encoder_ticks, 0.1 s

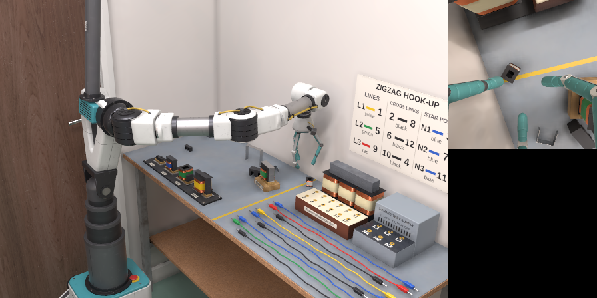R joints 102 46 -93 55 -88 88 52, 717 -371 907, 9 1 -100, -72 69 -6, 63, tips 0 -38 200, 33 19 200, -33 19 200. Torso joints 270. Base. Camera -622 -1761 1837, 51 75 -42, 82 -57 0
3203,2569,990,2669,1046,3047,2644,63,0,-38,200,33,19,200,-33,19,200,270,0,0,2048

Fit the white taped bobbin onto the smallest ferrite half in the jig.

3166,2540,989,2601,1042,3006,2607,64,0,-38,200,33,19,200,-33,19,200,269,0,0,2048
